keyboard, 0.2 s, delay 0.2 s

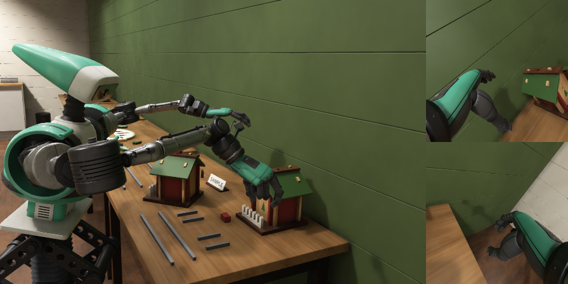R 141 363 905, 18 96 19, 86 -6 -50, 44, tips 15 17 124, 24 76 125, 7 77 125, -10 40 66, -21 39 59. L 90 287 1401, 54 84 -5, -83 55 8, 96, tips 15 18 120, 21 -111 122, 4 -111 123, -13 -112 119, -28 -109 99. Base. Camera 576, 0 23 97, 100 -2 0

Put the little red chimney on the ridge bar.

R> a8 f17 w38 i2 q8
